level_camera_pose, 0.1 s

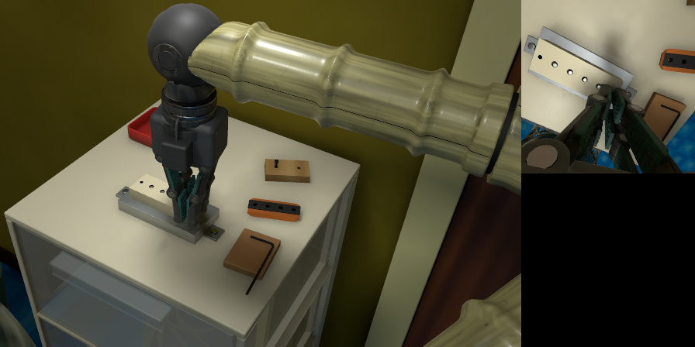R -56 512 563, 1 100 1, 95 -1 -30, 5. Camera 1446, 4 63 78, 100 -7 0
R486628391501600501595499470005

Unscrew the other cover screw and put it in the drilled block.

R486629391500600499597500477000
